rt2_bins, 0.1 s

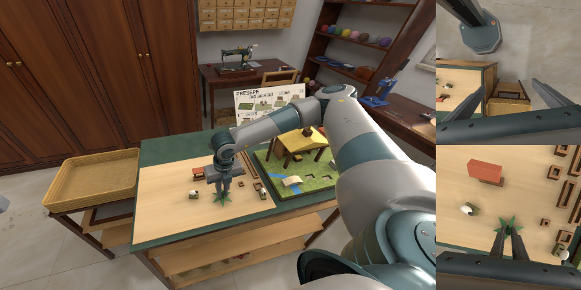R 467 -230 840, -1 1 -100, -14 -99 -1, 16. L 462 318 1150, 0 0 -100, 0 100 0, 128. Base. Head -27 41. Camera 130 -38 1447, 67 -34 -66, -45 -89 0

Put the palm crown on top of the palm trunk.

0 128 127 141 128 128 128 239 128 128 128 128 128 128 0 128 128 128 128 128
